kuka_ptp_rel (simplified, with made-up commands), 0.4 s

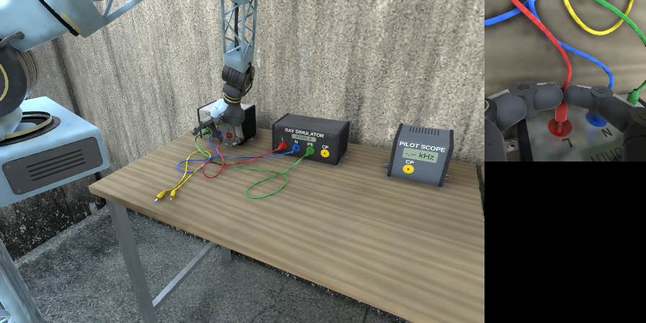R joints 21 57 36 108 -20 24 -90, 672 168 32, -4 36 -93, -31 88 36, 0, tips 0 -15 158, 30 104 171, 0 8 160, -30 104 171. Torso joints 633. Camera 15 -660 489, 60 66 -46, 72 -69 -5

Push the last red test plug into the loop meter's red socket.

PTP_REL {A1 0.63, A2 -0.34, A3 0.78, A4 0.06, A5 -0.55, A6 0.86, A7 -1.37}
SET_thumb({thumb_x 0.0, thumb_y 1.5, thumb_z -0.7})
SET_index({index_x 0.0, index_y -5.4, index_z 2.2})
SET_middle({middle_x 0.0, middle_y -2.1, middle_z -1.1})
SET_ring({ring_x 0.0, ring_y -5.3, ring_z 2.8})
